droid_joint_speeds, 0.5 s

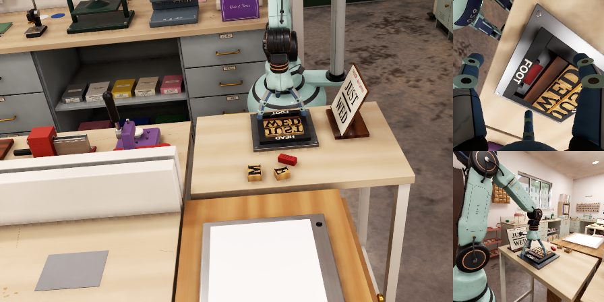R joints -7 -7 128 -3 52 -4, 292 29 55, -7 -2 -100, 97 21 -7, 142, tips 0 -85 145, 74 42 145, -73 43 145. Torso joints 172. Base. Camera 1793 238 904, -80 -22 -55, -20 97 -10

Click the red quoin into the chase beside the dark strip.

[-0.02, -0.07, -0.04, 0.08, -0.36, 0.27, 0.14, 0.000, 0.033, 0.004, -0.033, -0.019, 0.004, 0.031, -0.019, 0.005, 0.000, 0.000, 0.000, 0.000]
